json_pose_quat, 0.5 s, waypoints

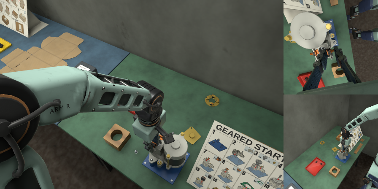R 393 43 1027, -1 -1 -100, -100 -1 1, 23. Base. Camera 163 -159 1719, 45 42 -79, 58 -81 -10
{"arm": {"position": [0.393, 0.043, 1.027], "rotation": [0.007, 0.711, -0.703, -0.001], "gripper": 0.023}, "base": [0.000, 0.000, 0.000]}

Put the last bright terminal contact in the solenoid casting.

{"arm": {"position": [0.393, 0.044, 1.018], "rotation": [0.010, 0.711, -0.703, 0.003], "gripper": 0.014}}
